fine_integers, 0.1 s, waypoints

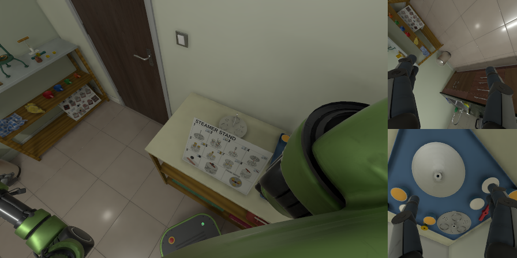R 129 -671 148, 0 0 -100, 99 -16 0, 126, tips 0 -75 146, 12 74 147, -12 74 147. L 531 582 273, 50 30 -81, -87 19 -46, 126, tips 0 75 145, 12 -74 147, -12 -74 147. Base. Head -24 57. Camera 98 -30 966, 50 -22 -84, -41 -91 0
12904,-67141,14754,-23957,-20313,64,12610,0,-7486,14558,1151,7364,14674,-1152,7364,14674,53082,58175,27296,-16824,18852,-1426,12610,0,7518,14543,1151,-7409,14653,-1152,-7409,14653,0,0,0,-4229,9897

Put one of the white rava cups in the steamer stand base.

12823,-67146,14761,-23954,-20427,29,12610,0,-7483,14560,1152,7360,14675,-1152,7361,14675,53060,58178,27344,-16826,18843,-1416,12610,0,7519,14542,1151,-7410,14652,-1152,-7410,14652,356,-758,747,-4229,9897
